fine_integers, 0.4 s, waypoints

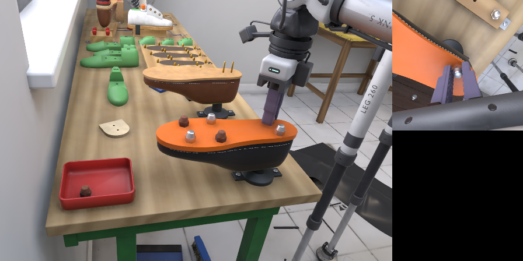R 573 -135 128, 0 0 -100, -91 -41 0, 15. Camera 998 189 395, -52 -67 -53, -82 56 10
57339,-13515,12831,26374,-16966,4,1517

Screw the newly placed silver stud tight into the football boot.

57405,-13333,12861,16623,-26603,-5,716
